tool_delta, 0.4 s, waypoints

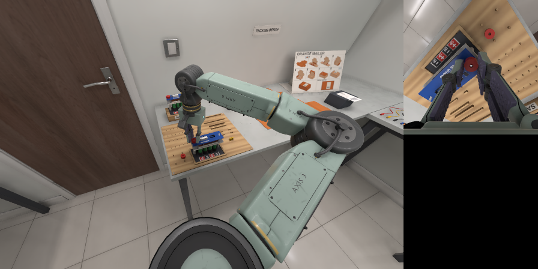R -33 406 399, 1 100 0, -92 1 40, 22. Base. Head 4 44. Camera 519, 0 70 72, 100 0 0

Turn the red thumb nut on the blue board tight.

R500501500500501590492 B500500500 E499500
